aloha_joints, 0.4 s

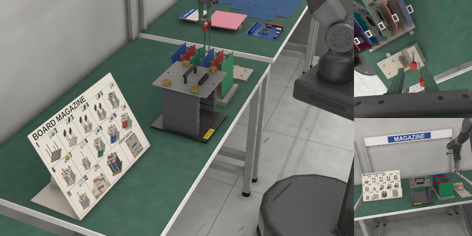R joints -17 43 69 0 67 112, 628 103 1057, 0 1 -100, 99 -10 0, 35. Torso joints 537. Base. Camera -606 1737 1906, 54 -63 -55, -76 -65 0
[-0.291, 0.753, 1.208, 0.006, 1.175, 1.963, 0.32, 0.537, 0.000, 0.000, 0.000]

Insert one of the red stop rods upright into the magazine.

[-0.280, 0.759, 1.201, 0.006, 1.176, 1.943, 0.32, 0.537, 0.000, 0.000, 0.000]
